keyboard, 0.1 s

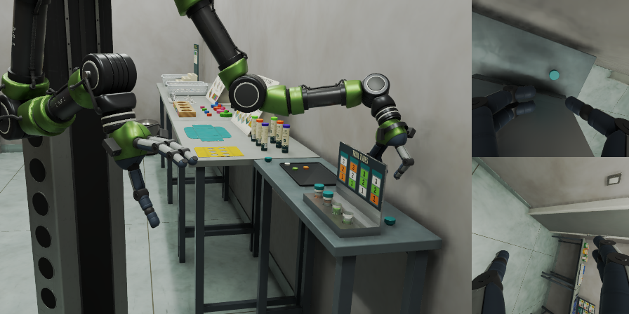R -106 254 731, 65 54 -54, 42 -84 -34, 126, tips 0 -75 146, 12 74 147, -12 74 147. L 416 356 1178, 3 100 -8, 41 -8 -91, 40, tips 0 29 129, 12 -28 131, -12 -28 130. Base. Camera 484, 1 26 97, 100 -3 0

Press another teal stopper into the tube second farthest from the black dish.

L> d3 f16 s4 k1 e1 x1
